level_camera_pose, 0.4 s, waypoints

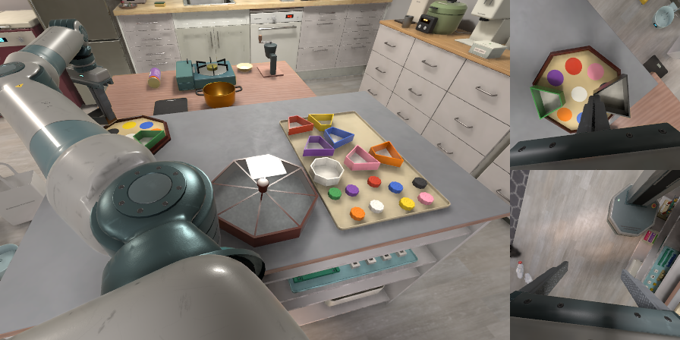R 526 243 -250, 0 100 0, -47 0 88, 128. L -519 444 736, 0 100 0, -92 0 39, 3. Base. Head 62 44. Camera 537, 0 70 72, 100 0 0
R632561187500600500453500588128 L370611434500600500408500539003 B500500500 E500500

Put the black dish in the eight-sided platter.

L370613434500600500408500539003
